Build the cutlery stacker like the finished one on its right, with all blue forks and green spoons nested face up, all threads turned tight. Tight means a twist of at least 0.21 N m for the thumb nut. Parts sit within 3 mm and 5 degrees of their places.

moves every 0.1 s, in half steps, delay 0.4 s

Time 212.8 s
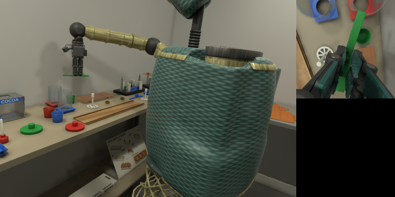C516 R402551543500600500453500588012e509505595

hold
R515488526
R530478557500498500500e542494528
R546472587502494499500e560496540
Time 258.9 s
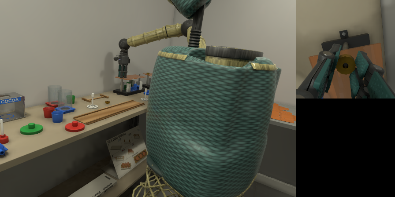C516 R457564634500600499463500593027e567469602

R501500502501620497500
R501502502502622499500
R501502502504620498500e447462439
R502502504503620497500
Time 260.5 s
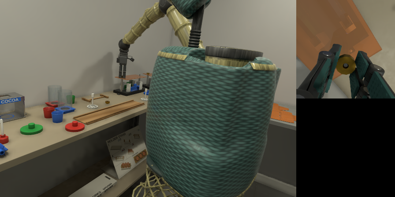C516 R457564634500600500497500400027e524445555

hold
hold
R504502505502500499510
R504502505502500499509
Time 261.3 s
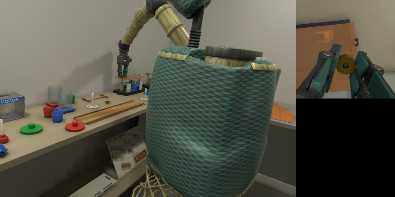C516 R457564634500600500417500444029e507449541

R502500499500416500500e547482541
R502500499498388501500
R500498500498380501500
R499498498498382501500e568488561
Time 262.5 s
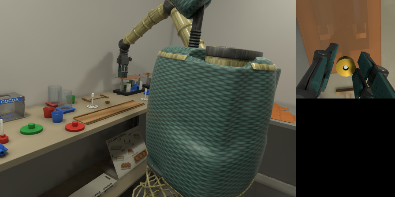C516 R457564634501600500563500422036e534445565

R499498498498382501500
R499500498498382501500e551540557
R498500501498380501500
R500502500498382501500
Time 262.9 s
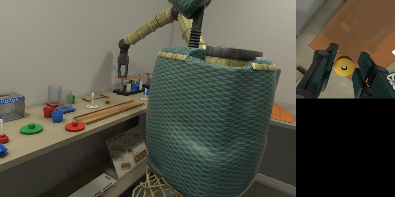C516 R458564634501600500600499500036e547449579

R499498498498386501500e541542548
R499498498498386501500
R500500500498386501500
R500502500498388501500e528544536
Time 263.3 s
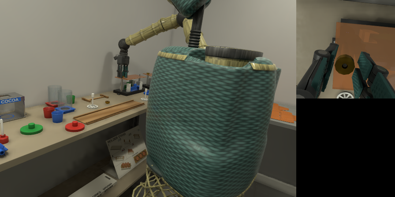C516 R458564634501600500562499578036e558458591

R499500498500390500500
R499500498501392502500e523538530
R497500499498392501500
R500500500498392501500e516540528
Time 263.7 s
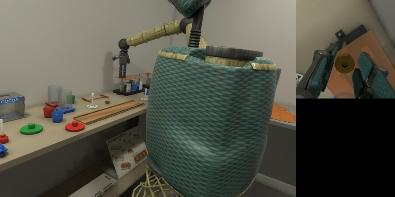C516 R458564634501600500481500598036e565466600

R500500500498392501500
R499498498500392500500e514538523
R497498499500390500500
R499500498498392501464
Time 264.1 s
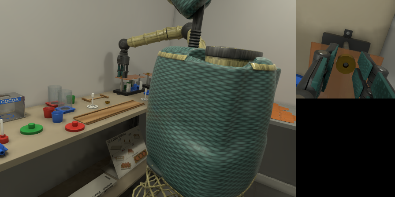C516 R458564634501600500415500553036e570475607

R499500498498424501500
R500500500500468500500
R500500500e502506504
hold
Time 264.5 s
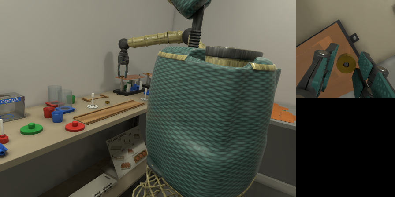C516 R457564634501600500403501474036e573483612

R500500500500534500500
R500500500502578499500e493478488
R500500500502602499500
R501500502502608499500
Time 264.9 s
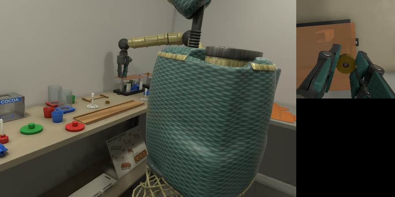C516 R457564634500600500418500443027e573486613

R501502502502610499500e486464477
R501502502502610499500
R501502502501610497500e483464474
R501502502501608497500
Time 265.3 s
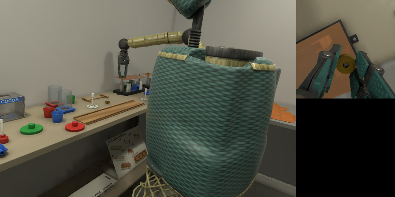C516 R457564634500600500401500486027e573482611

R501502502502608499500
R501502502502610499500e476460469
R501502502501614497500
R501502502501614497500e469458461
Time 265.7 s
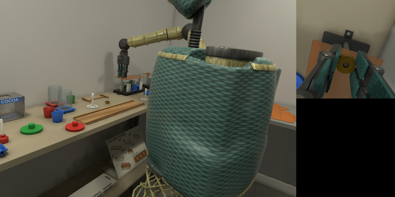C516 R458564634500600500422500563027e570474606

R501502502501614497500
R501502502502616499500e462456455
R501502502503618497500
R501502502503620497500e452458446
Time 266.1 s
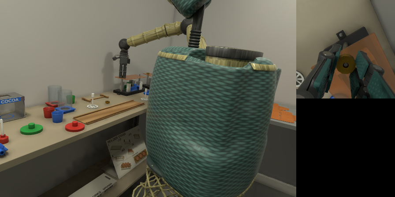C516 R458564634500600499494501600027e565466600

R501502502503618497500
R502502504503618497500
R502502504503620497500e439466436
R503502503503622497500
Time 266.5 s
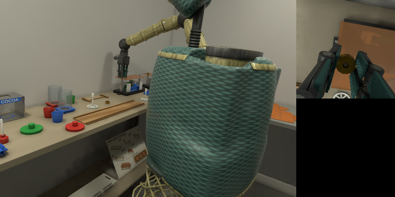C516 R457564634500600499573501569027e557456590

R503504503503620497500
R503504503503620497500e433482432
R503504503503620497500
R503504503501620497500
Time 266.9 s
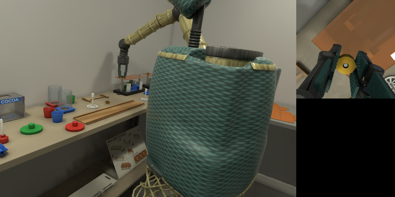C516 R457564634500600499599500486026e546449578

R503504503501620497500e427500433
R503504503503618497500
R503504503503620497500e426510435
R503504503503620497500
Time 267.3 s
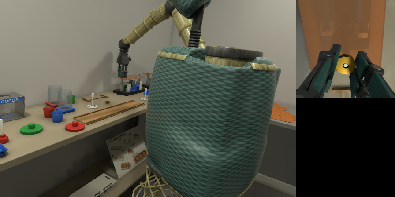C516 R457564634500600500551500414026e533445564

R504504505503618497500
R504502505503584497500
R503502503503536497500
hold
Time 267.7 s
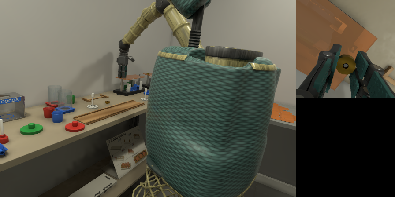C516 R457564634499600499464499407026e519445551

hold
R504502505501500497510
hold
hold
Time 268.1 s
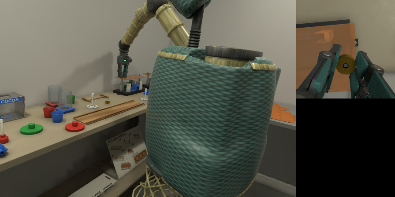C516 R457564634500600500418499443026e508449542

hold
R499500498500484500500
R499502498500440500500
R500500500500400500500
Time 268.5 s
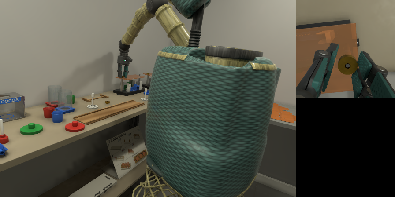C516 R458564634500600500417500444036e508449542

R501500497498382501500
R499500498498380501500e573486563
R499500498498380501500
R500500500498380501500
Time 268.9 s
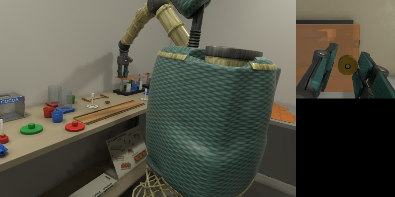C516 R457565634501600500430501429036e510448544

R500500500498380501500e568502567
R499500498498382501500
R500500500498382501500
R499500498498380501500e566520566
